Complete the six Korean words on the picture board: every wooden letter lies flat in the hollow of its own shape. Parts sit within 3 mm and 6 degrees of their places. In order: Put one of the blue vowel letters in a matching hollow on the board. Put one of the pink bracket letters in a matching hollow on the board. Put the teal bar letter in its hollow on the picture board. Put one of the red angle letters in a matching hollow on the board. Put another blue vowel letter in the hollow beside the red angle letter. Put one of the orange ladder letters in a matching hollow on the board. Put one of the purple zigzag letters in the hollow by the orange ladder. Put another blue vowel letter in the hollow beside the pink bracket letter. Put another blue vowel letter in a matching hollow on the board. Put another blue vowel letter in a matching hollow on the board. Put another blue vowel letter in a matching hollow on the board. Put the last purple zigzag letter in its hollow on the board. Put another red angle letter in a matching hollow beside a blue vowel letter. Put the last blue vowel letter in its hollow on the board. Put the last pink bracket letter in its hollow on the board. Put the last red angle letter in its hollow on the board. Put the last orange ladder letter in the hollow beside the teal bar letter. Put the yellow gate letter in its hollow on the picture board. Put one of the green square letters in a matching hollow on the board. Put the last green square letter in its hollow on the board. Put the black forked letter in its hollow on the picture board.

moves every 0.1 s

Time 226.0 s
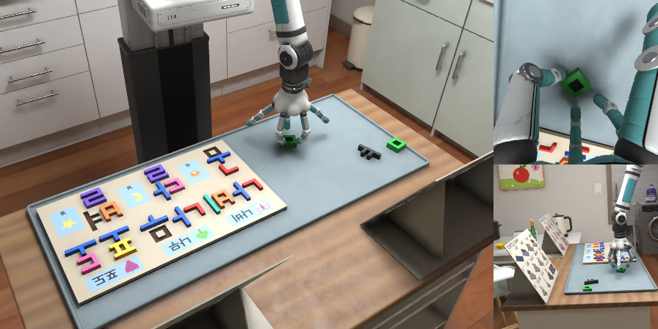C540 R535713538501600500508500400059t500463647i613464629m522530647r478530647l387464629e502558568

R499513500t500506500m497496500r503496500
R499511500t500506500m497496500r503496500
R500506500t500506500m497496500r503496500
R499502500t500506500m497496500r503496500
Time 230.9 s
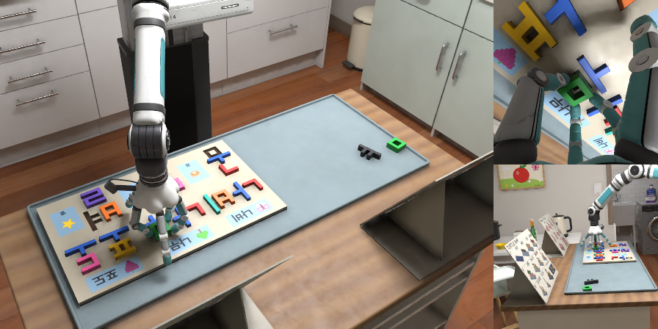C540 R454714448500600500584500555043t500472647i601467638m518524647r482524647l398467638e452590530

R499504501
R500504501m501497499r501497499
R500504501
R500503501
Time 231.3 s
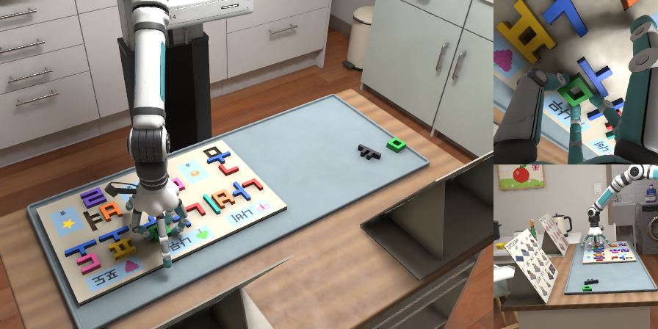C540 R454716448500600500584500555043t500472647i601467638m518524647r482524647l398467638e452592530

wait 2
Rt500502500m500499500r500499500
R500501501t500501500m499500500r500500501
Rt500499500m500501500r500501500
Rm501500500r499501500
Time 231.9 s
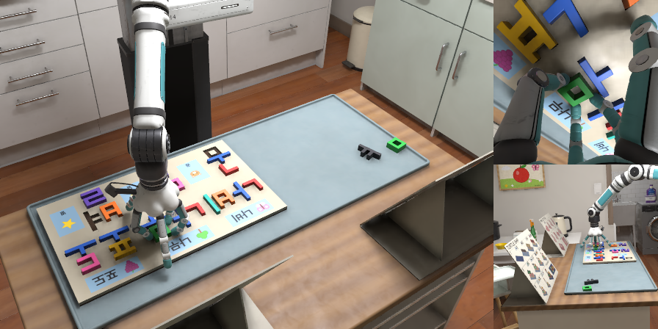C540 R454717448500600500584500555044t500471647i601467638m518525647r483524647l398467638e452592529

Rt500498500m502501500
Rt500498500r498502500
R499498502t500495500m504503500r496504500
R499495502t500495500m504504500r496504500
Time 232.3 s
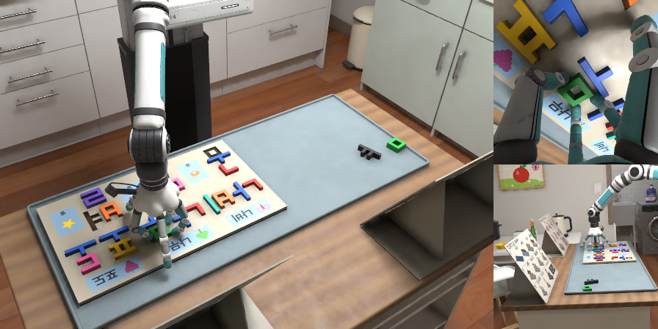C540 R454717448500600500584500555048t500469647i601467638m519526647r481526646l398467638e452592530

R500490501t500496500i503499498m502503500r498502500l498499498
R500486501t500499500i507498495m499500500r501500500l494498495
R500485501i508498494r501499500l492497494
R500488501i507498494l493498495
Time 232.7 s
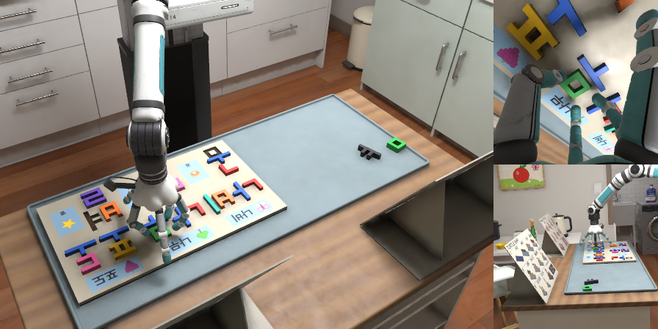C540 R454712448500600500584500555053t500465647i607465634m521528647r480528646l392465634e452589530

R500493501i505499496l495498496
hold
Ri502499498
Rl499500499
Rt500498500m501502500r499502500
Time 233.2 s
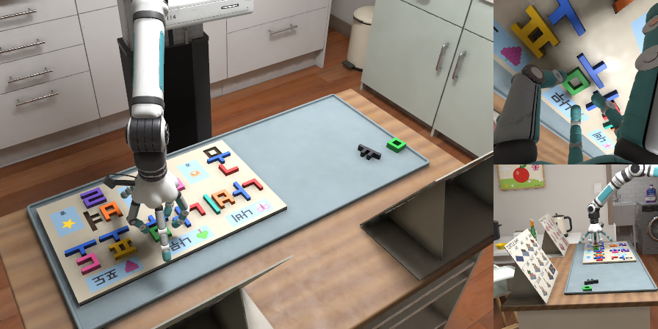C540 R454710448500600500584500555053t500466647i612463629m520527646r480528646l388464630e452588531

R503497503500499500500t500497500m502503500r498503500
R507495505500498500500t500497500
R518491511500495500500l498499498
R530489519500491500500
